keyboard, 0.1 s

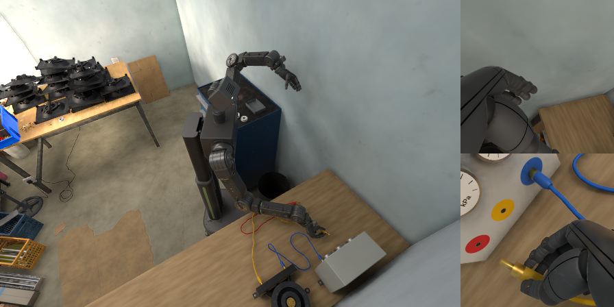R 399 1204 419, 91 39 12, -23 75 -62, 10, tips 12 26 104, 20 49 106, 4 49 105, -9 36 47, -18 35 43. L 293 736 1060, 12 54 -84, -86 -36 -36, 81, tips 13 10 103, 18 -89 104, 3 -89 105, -11 -90 102, -24 -88 86. Base. Camera 1296, -6 77 64, 100 8 0

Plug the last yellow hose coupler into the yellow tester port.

R> f4 s6 i3 e2 x10
